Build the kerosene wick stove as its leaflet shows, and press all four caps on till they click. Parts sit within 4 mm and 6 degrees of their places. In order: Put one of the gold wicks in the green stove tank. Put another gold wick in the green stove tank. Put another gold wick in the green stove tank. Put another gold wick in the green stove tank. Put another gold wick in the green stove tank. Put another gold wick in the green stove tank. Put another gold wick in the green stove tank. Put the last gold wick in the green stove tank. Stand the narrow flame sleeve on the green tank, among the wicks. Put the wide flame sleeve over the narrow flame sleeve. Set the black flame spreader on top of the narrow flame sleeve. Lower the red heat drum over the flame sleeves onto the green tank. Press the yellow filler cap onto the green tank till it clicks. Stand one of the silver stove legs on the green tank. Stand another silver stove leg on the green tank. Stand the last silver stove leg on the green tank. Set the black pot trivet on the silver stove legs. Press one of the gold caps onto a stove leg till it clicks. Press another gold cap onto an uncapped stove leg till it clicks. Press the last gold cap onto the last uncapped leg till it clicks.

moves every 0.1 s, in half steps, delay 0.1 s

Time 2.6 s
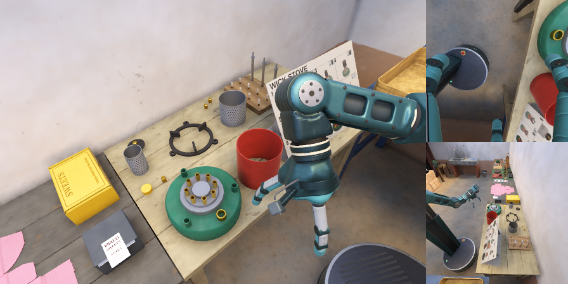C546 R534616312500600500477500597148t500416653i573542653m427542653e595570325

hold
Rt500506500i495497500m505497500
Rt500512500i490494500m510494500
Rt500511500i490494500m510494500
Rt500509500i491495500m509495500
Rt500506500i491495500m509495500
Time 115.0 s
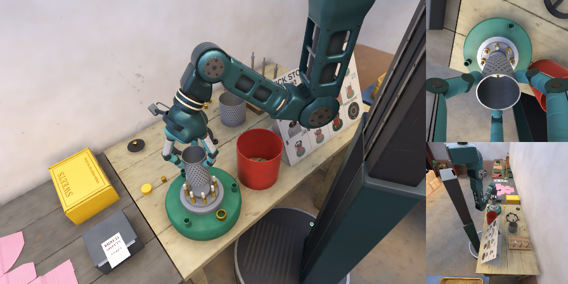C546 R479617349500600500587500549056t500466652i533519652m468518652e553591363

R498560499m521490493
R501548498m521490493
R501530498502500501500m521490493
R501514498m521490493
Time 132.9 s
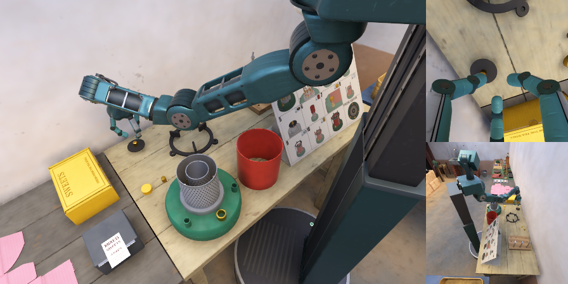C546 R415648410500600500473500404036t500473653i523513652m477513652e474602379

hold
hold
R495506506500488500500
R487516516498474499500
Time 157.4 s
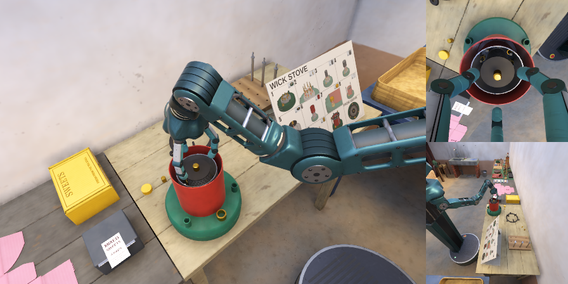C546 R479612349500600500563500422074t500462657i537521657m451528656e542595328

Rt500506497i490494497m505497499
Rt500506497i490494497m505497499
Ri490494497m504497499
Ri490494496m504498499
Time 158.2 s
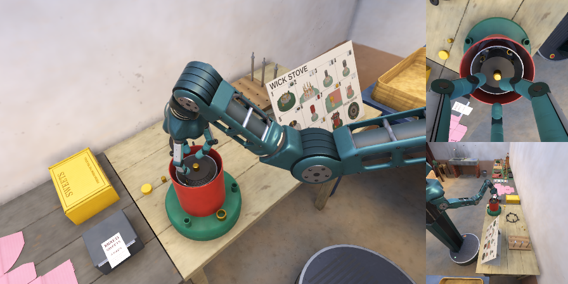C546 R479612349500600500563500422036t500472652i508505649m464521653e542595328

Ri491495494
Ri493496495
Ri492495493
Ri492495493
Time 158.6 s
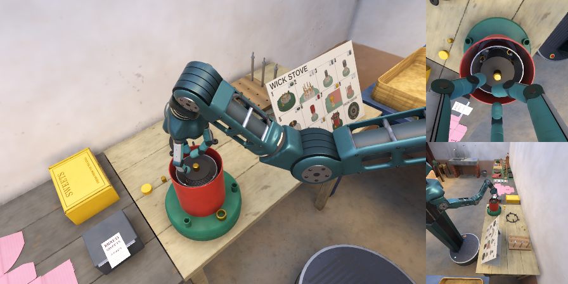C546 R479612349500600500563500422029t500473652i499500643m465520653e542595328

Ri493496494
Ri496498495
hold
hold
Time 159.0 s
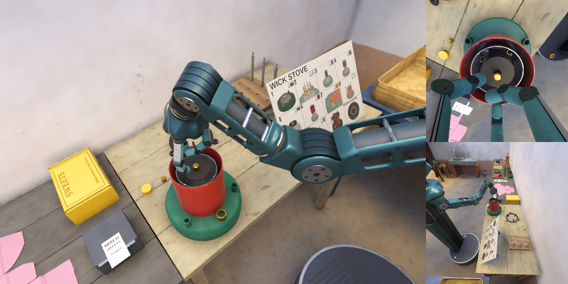C546 R479612349500600500563500422036t500473652i491495635m465520653e542595328

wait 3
B503500500
B511500499
B522500498
B534500496
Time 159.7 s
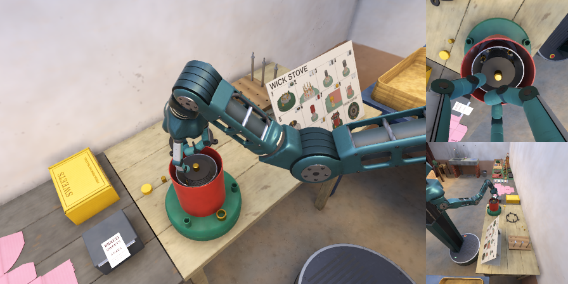C546 R478612350500600501563501422036t500473652i491495634m465520653e540595332

B545500494
R497504507 B553500493
B559500493
B563499493
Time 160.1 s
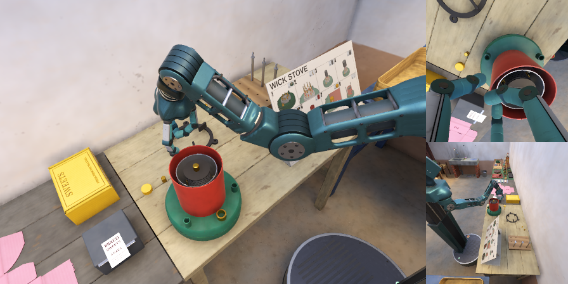C546 R468613371500600500562500421036t500473652i491495634m465520653e529595352

B566499492
B566499494
B563500495
B557500495
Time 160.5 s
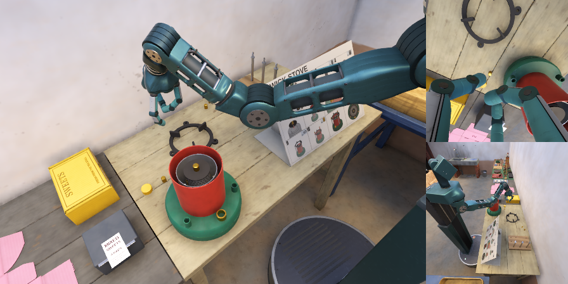C546 R457612396500600500560500420036t500473652i491495634m465520653e519595373

B551500494
B542500494
B532500496
B520500497
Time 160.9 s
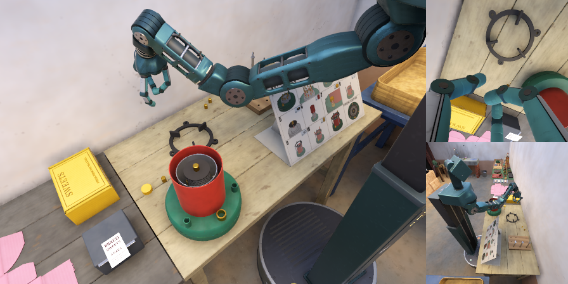C546 R446613418500600500559500419036t500473652i491495634m465520653e509595394

B509500499
hold
hold
hold
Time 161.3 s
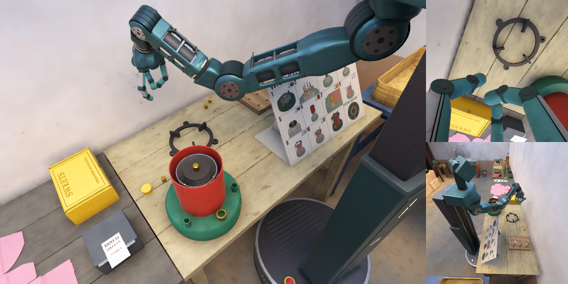C546 R444613423500600500558500419036t500473652i491495634m465520653e506595399

hold
hold
R497514486500494502500
R493528465499486504500
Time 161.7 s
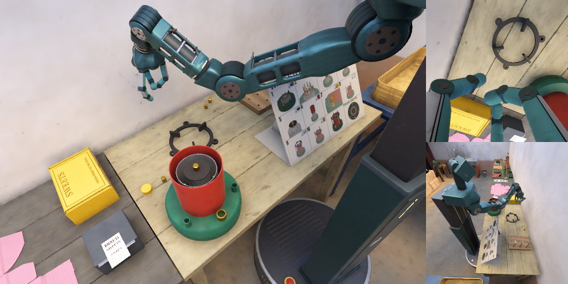C546 R444613423500600500559500419036t500473652i491495634m465520653e507596398

R487548441498474507500
R482564426498466509500
R480574419498462509500
R477576415496462509500
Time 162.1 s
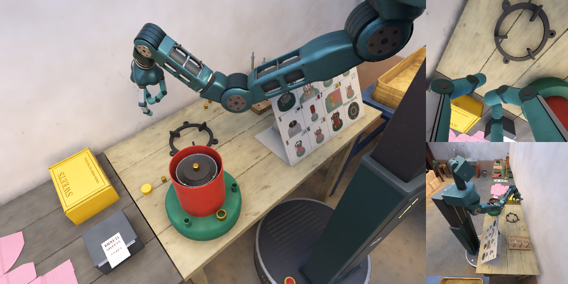C546 R442622412496600499572502430036t500473652i491495634m465520653e510603393

R478576413494462510500
R480578412494460510500
R479578415494460510500
R479578417494462508500
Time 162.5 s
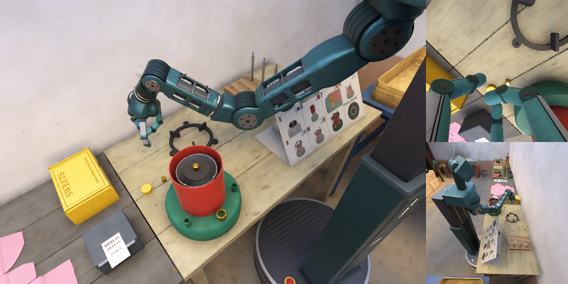C546 R437639393490599494589506454036t500473652i491495634m465520653e516613386

R480578419492464508500
R479576425492466508500
R484562444493474506500
R491542463497482503500
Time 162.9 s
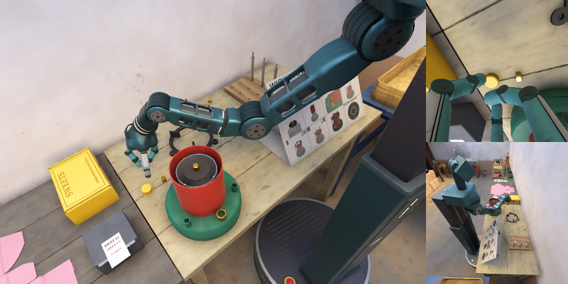C546 R431658373488598485598509482036t500473652i491495634m465520653e520618381

R496522483
R499506496499498502500
hold
hold
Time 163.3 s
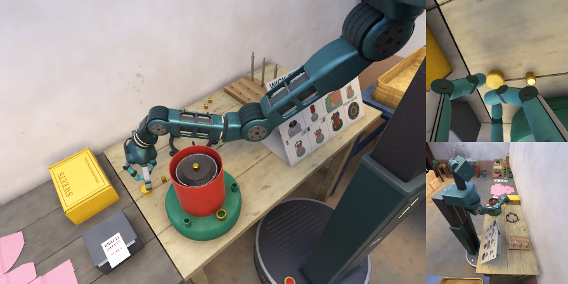C546 R431662370487598483599510487036t500473652i491495634m465520653e520618381

hold
hold
R498502500
hold
hold
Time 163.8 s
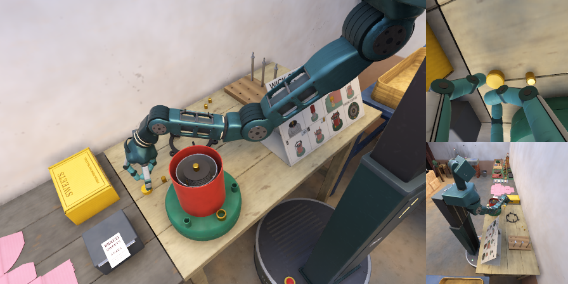C546 R430662370488598483599510487036t500473652i491495634m465520653e520618381

hold
R502512500
R501524498
R501530498
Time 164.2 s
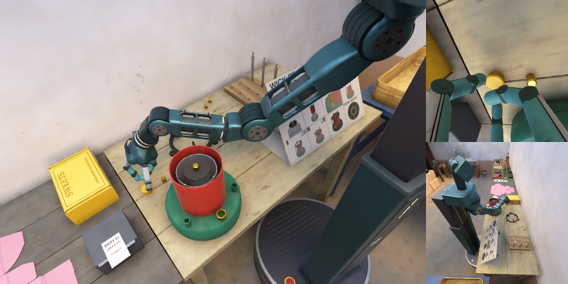C546 R431664370487598483599510487036t500473652i491495634m465520653e521618381

R501530498
R502528500
R502522500
R500512500
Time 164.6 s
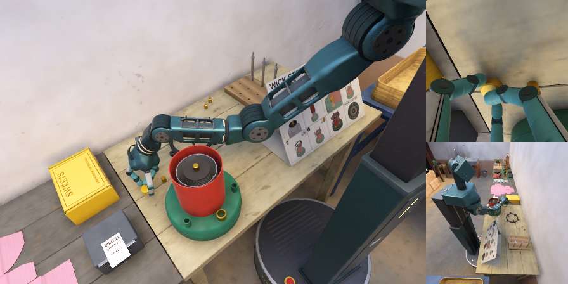C546 R431670369488598483599510487036t500473652i491495634m465520653e521619381

R500504500
hold
hold
Rm507496500
Rm505497501
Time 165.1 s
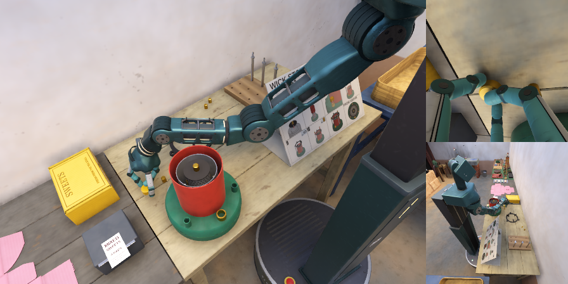C546 R431671369487598483599510487036t500473652i491495634m465520653e521619381

Rm505497501
Rm505497501
Rm506496500
Rm507496499
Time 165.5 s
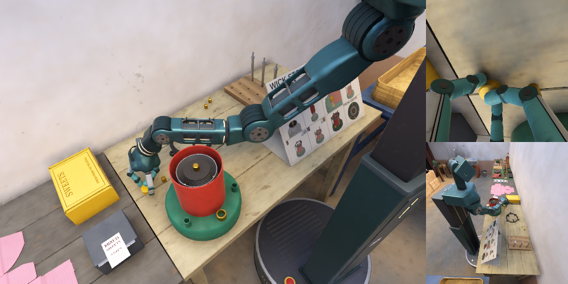C546 R431671369487598483599510487030t500473652i491495634m473516654e521619381

Rm507496499
Rm507496499
Rt500502499m508496498
Rt500504499m508495498
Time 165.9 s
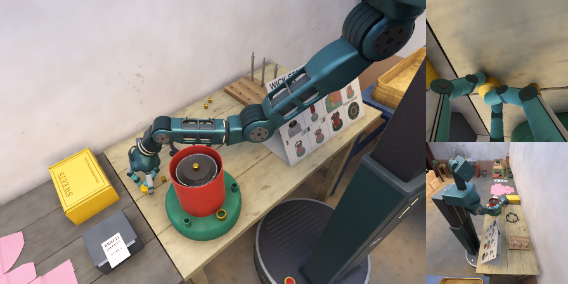C546 R431671369487598483599510487028t500471653i491495634m477513654e521619381

Rt500506498
Rt500509498
R500498500t500510497
R500484502
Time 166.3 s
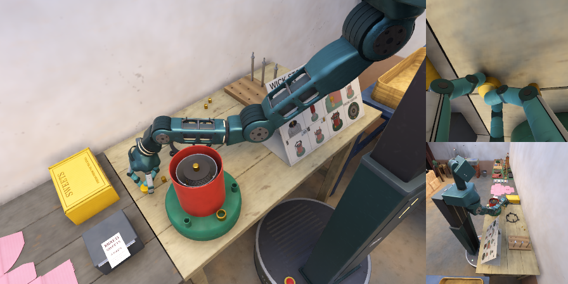C546 R431671369487598483599510487027t500472653i491495634m477513654e521619381

R503468503500502500500
R511452510500512500500
R521444517500522500500
R529440526500528500500
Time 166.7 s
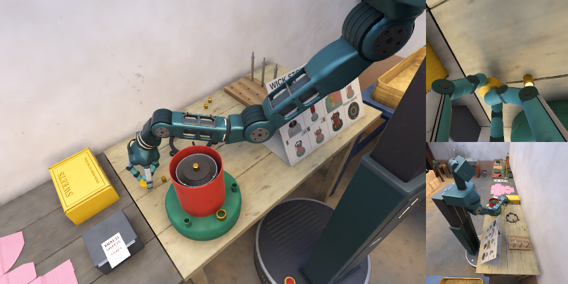C546 R433661371486598484597511479026t500473652i491495634m476514655e523621381

R532444527500532500500
R527466524501530498500
R521492517501522498500
R511502510
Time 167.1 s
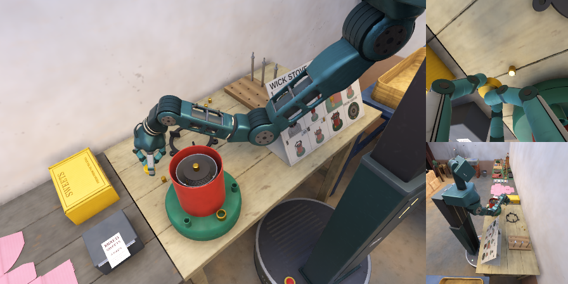C546 R438653376483598487591511461026t500473652i491495634m476514655e525623381

R503502503500504500500
hold
hold
R500498500
R500494500
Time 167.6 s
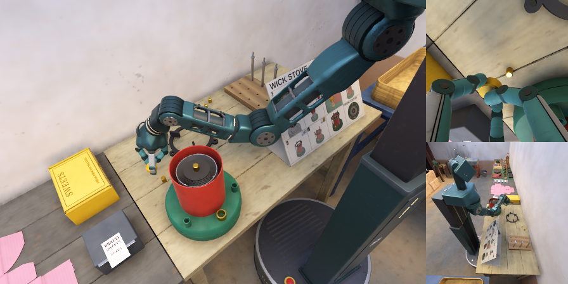C546 R439654377483598488590511457026t500473652i491495634m476514655e526624381

R500484500e498484500
R500472500e500470500
R500462500e500460500
R502456500e498456500
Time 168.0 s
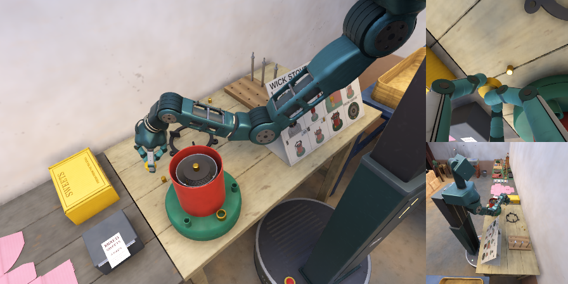C546 R439650377483598488590511458026t500473652i491495634m476514655e526621381

R500448500e496454499
R500450500e496456499
R500458500e498458500
R500460500e500458500
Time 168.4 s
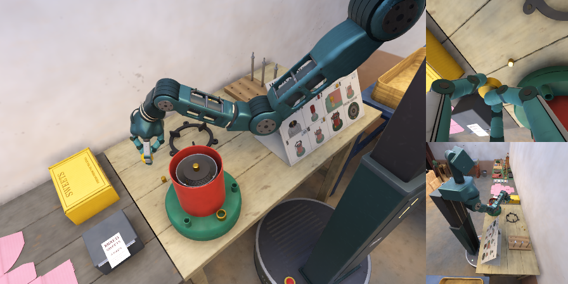C546 R439639377483598488590511458026t500473652i491495634m476514655e526609381

R500458500e500458500
R502458500e500458500
R500458500e500458500
R500456500e498458500
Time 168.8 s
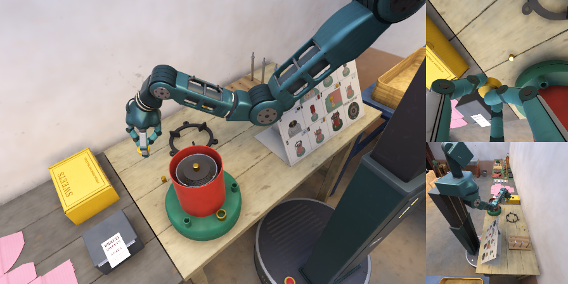C546 R439631377483598488590511458026t500473652i491495634m476514655e526602381

R500460500e498458500
R500460500e500458500
R500460500e500458500
R500460500e500458500
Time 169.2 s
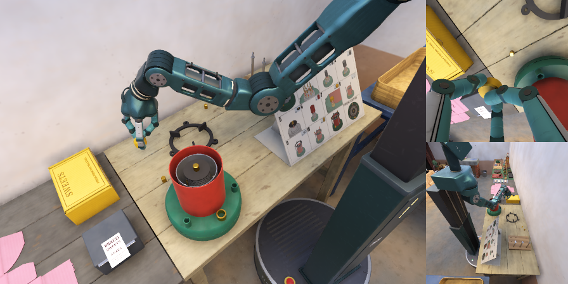C546 R439621377483598488590511458026t500473652i491495634m476514655e526591381

R500456500e500456500
R502456500e500456500
R502456500e500456500
R500458502e500456500
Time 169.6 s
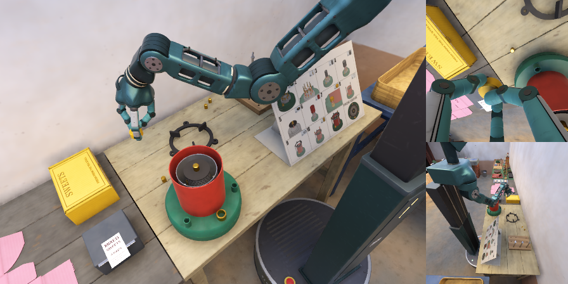C546 R439611377483598488590511458026t500473652i491495634m476514655e526581380

R500462502e500458500
R500472500e502464500
R500484500e502478500
hold
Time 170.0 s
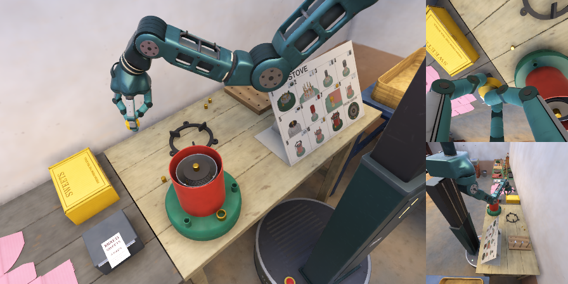C546 R439604377483598488590511458026t500473652i491495634m476514655e526574381

hold
R500498500
hold
hold
B498500500
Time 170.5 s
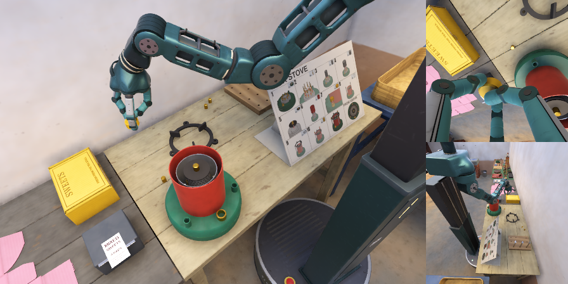C546 R439604377483598488590511458026t500473652i491495634m476514655e526574381

B487500502
B473500506
B461500509
B460500509
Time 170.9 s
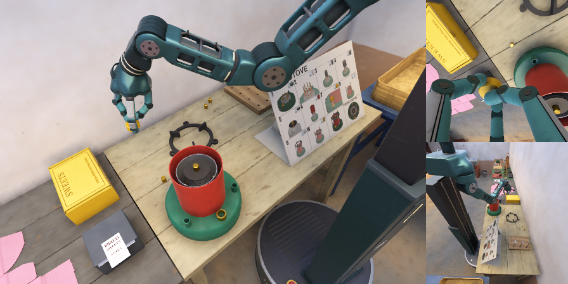C546 R442604371483598487590510458026t500473652i491495634m476514655e531574371

B469500507
B485500504
hold
hold
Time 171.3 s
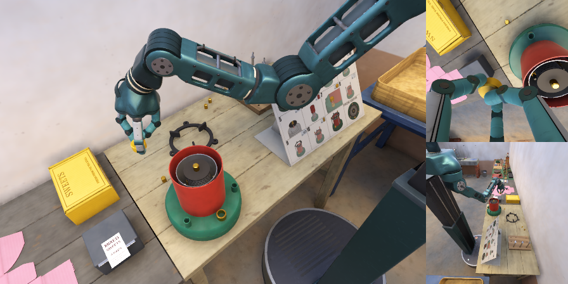C546 R449603354482598489591512460026t500474652i491495634m476514655e535574362

hold
hold
hold
hold
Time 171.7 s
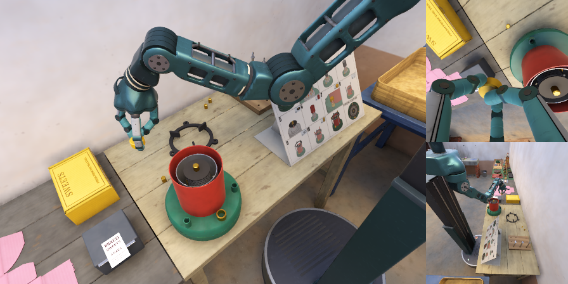C546 R447604358483598487591510460026t500474652i491495634m476514655e534574363

hold
hold
R508508490500508500500
R523512464500516500500
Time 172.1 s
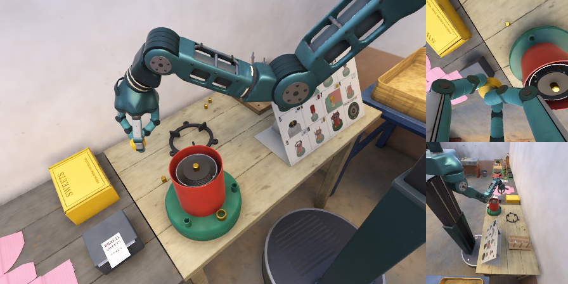C546 R447604357483598488591511459026t500474652i491495634m476514655e535574362

R542520433500526500500
R555528414500534500500
R559534407500538498500
R559534407500542498500
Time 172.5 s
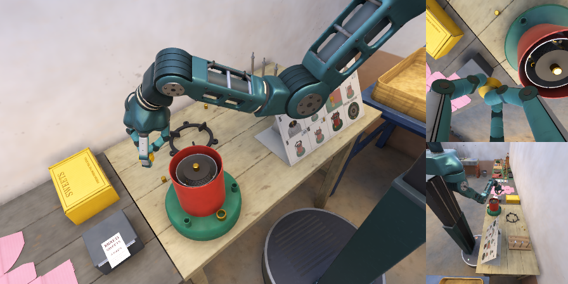C546 R457609342481598491580511441026t500474652i491495634m476514655e542579353

R560536411500544500500
R562540412500542500500
R570544419500542498500
R576550428500544498500
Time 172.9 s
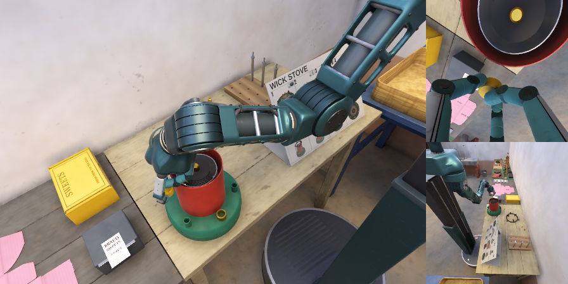C546 R470617323479598498558511419026t500474652i491495634m476514655e549579341

R580558443500546500500
R580564462500546500500
R574572490500546498500
R561576517498546498500
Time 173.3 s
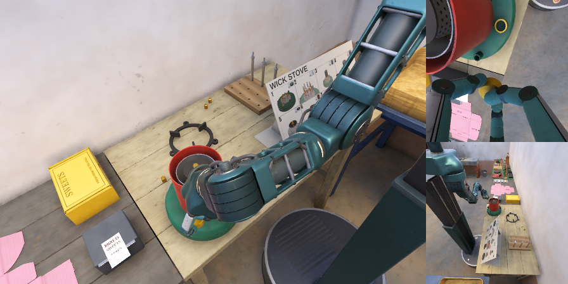C546 R488630313479598505527511404026t500474652i491495634m476514655e555581336

R541572548498544498500
R524560570500538498500
R509538570500528500500
R501518551500518500500
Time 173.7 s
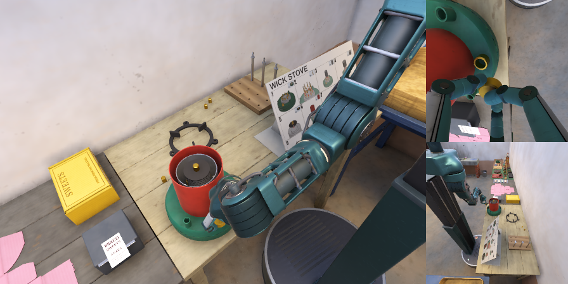C546 R495644322482598510500511401026t500474652i491495634m476514655e557583340

R500506527500510500500
R500502508
R500500500
hold
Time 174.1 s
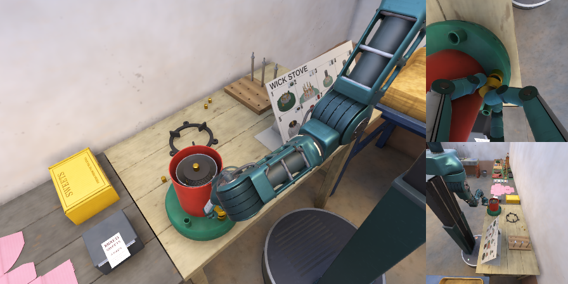C546 R496646329483598512491510401026t500474652i491495634m476514655e557585343

hold
hold
R500510498
R501522496
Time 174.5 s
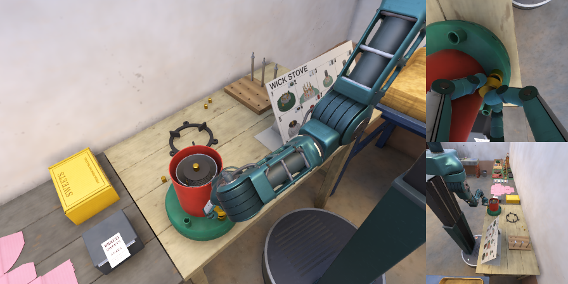C546 R496646329483598512491510401026t500474652i491495634m476514655e557585343

R501526496
R500522498
R498520500
R500516502
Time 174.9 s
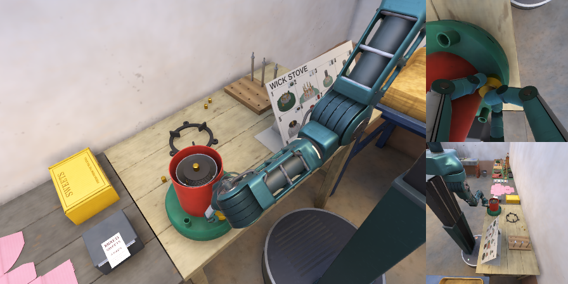C546 R496652329483598512491511401026t500474652i491495634m476514655e556584342

R500510502
hold
hold
Rt500491500m494504500
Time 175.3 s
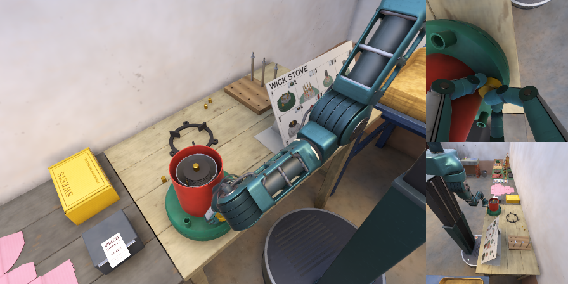C546 R496653329483598512491510401026t500474652i491495634m476514655e556584342

R500500500500500498500t500492499m495503499
Rt500493499m495503499
R500500500t500493500m494503499
Rt500496500
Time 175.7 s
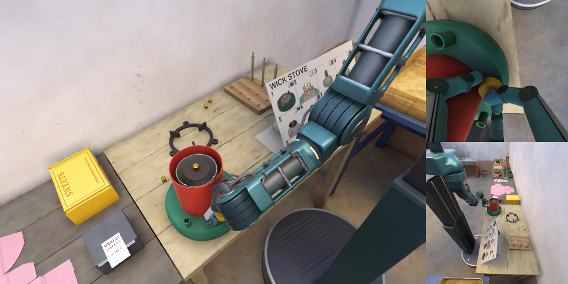C546 R496653329483598512491510401035t500466652i491495634m472516654e556584342

Rt500498501m498501499
hold
hold
Rt500501500
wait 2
R500484500
